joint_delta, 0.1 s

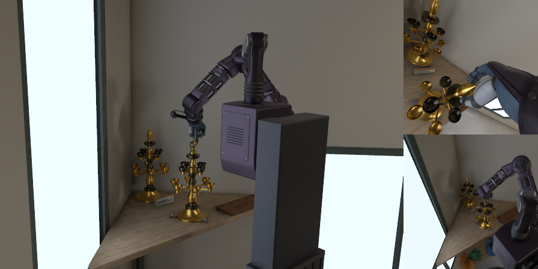R joints 135 16 -140 119 91 -71 140, 460 -124 316, 0 0 -100, 60 -80 0, 36, tips 12 15 104, 20 64 105, 5 63 105, -9 36 49, -18 34 45. Torso joints 805. Base. Camera -805 1033 704, 71 -67 -20, -69 -73 2

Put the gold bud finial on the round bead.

R499620518588310567313502t500498500i500501500m500501500r500498504l501499503 T499 B500500500
